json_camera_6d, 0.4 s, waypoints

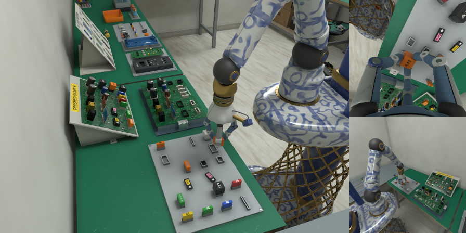R 146 73 891, 1 79 61, -95 20 -23, 27, tips 0 -20 146, 20 11 146, -20 10 146. Base. Camera 697, -2 -79 -62
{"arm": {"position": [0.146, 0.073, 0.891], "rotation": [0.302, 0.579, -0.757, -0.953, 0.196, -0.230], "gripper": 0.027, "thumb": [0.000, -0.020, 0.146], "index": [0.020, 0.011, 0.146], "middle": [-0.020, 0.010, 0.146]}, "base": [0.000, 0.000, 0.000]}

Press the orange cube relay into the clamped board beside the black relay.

{"arm": {"position": [0.088, -0.030, 1.007], "rotation": [0.294, 0.587, -0.754, -0.956, 0.189, -0.226], "gripper": 0.012, "thumb": [0.000, -0.017, 0.145], "index": [0.012, 0.010, 0.143], "middle": [-0.011, 0.007, 0.143]}, "base": [0.000, 0.000, 0.000]}
